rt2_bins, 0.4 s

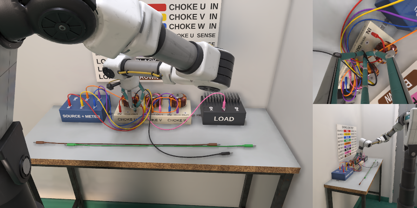R 553 -307 75, 33 -9 -94, 92 -20 35, 6, tips 0 -11 198, 7 5 199, -6 5 199. Base. Camera -383 -293 616, 86 -10 -50, -14 -99 -3

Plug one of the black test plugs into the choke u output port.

0 127 125 130 128 128 128 244 128 128 128 128 128 128 128 128 128 128 128 128
